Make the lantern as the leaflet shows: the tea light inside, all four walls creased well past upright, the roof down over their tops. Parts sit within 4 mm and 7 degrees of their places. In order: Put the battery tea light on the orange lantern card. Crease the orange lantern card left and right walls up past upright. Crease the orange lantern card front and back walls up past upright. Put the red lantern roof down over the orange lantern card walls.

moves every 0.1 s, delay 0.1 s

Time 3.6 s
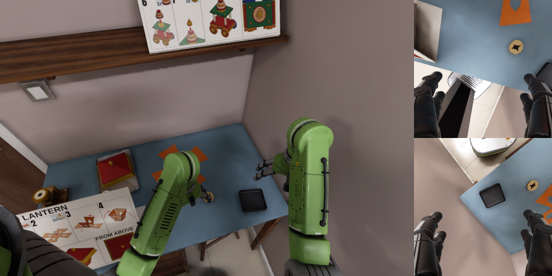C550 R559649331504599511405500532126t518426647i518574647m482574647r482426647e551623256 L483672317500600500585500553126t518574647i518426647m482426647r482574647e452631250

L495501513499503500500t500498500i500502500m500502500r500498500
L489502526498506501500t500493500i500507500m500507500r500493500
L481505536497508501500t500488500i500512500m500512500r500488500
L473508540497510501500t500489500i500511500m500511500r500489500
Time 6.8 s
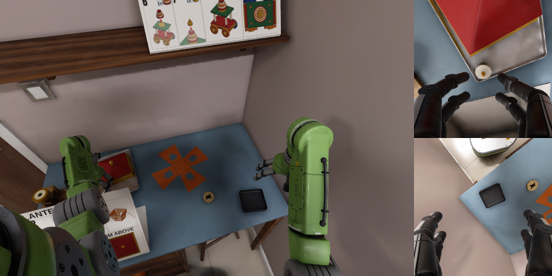C550 R559649330504599511405500532126t518426647i518574647m482574647r482426647e552623255 L384702347499599487600500496044t518530647i518470647m482470647r482530647e424622292

hold
hold
hold
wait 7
L501509499
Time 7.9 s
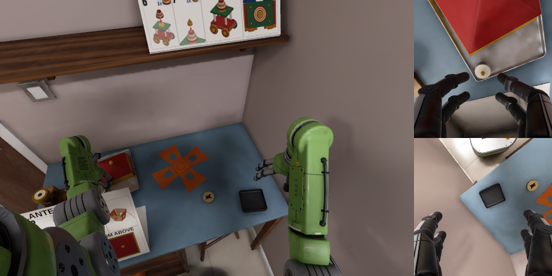C550 R559649330504599511405500532126t518426647i518574647m482574647r482426647e552623255 L384701347499599487600500496044t518530647i518470647m482470647r482530647e424622291

L501519499
L501525499
L500523500
L500518500
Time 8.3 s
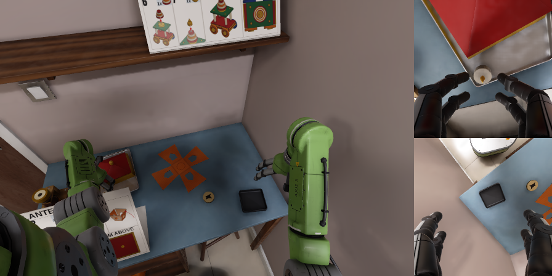C550 R559649330504599511405500532126t518426647i518574647m482574647r482426647e552623255 L384708347500599487600500496044t518530647i518470647m482470647r482530647e423622293

L501513499
L501508499
L501504498
L501501499
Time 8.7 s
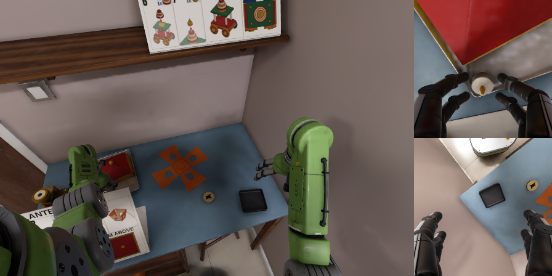C550 R559649330504599511405500532126t518426647i518574647m482574647r482426647e552623255 L384715347500599487600500496044t518530647i518470647m482470647r482530647e422622295

hold
hold
hold
Lt500495500i500505500m500505500r500495500
hold
